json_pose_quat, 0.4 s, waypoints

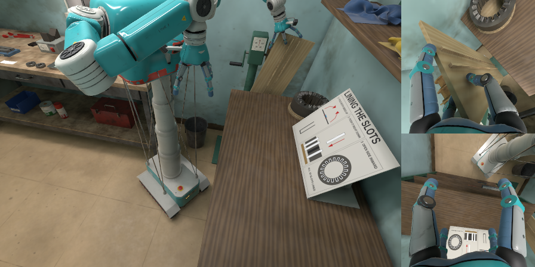R 402 -123 1282, 0 0 -100, 0 100 0, 126, tips 0 -73 123, 72 0 123, 0 72 123, -72 0 123. L 321 632 1213, 37 35 -86, 57 -82 -8, 3, tips 0 4 122, 75 0 122, 0 -12 123, -84 0 118. Base. Camera 804 -490 1605, -50 50 -71, 69 73 3
{"right": {"position": [0.402, -0.123, 1.282], "rotation": [0.001, 0.000, -1.000, 0.001], "gripper": 0.126, "thumb": [0.000, -0.073, 0.123], "index": [0.072, 0.000, 0.123], "middle": [0.000, 0.072, 0.123], "ring": [-0.072, 0.000, 0.123]}, "left": {"position": [0.321, 0.632, 1.213], "rotation": [0.116, -0.924, -0.278, -0.235], "gripper": 0.003, "thumb": [0.000, 0.004, 0.122], "index": [0.075, 0.000, 0.122], "middle": [0.000, -0.012, 0.123], "ring": [-0.084, 0.000, 0.118]}, "base": [0.000, 0.000, 0.000]}

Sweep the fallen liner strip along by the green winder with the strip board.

{"right": {"position": [0.401, -0.124, 1.282], "rotation": [0.002, 0.000, -1.000, 0.001]}, "left": {"position": [0.344, 0.648, 1.168], "rotation": [0.118, -0.924, -0.278, -0.236], "gripper": 0.000, "thumb": [0.000, -0.018, 0.105], "middle": [0.000, 0.023, 0.092]}}
